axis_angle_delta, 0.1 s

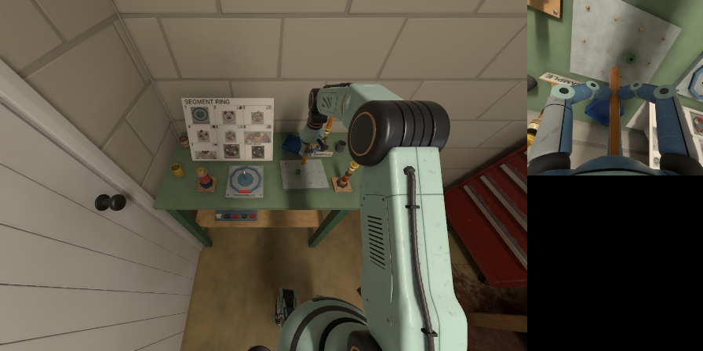R 606 129 133, 0 0 -100, -1 100 0, 9, tips 0 -13 132, 10 6 132, -11 6 132. Base. Camera 43 223 713, 57 10 -82, 18 -98 0

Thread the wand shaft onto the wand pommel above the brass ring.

position: -0.4 -1.5 3.3; rotation: 0.00 0.00 1.00 6.3; gripper: 0.0; thumb: 0.0 0.8 -0.6; index: -1.2 -0.7 -0.9; middle: 1.1 -0.6 -0.8
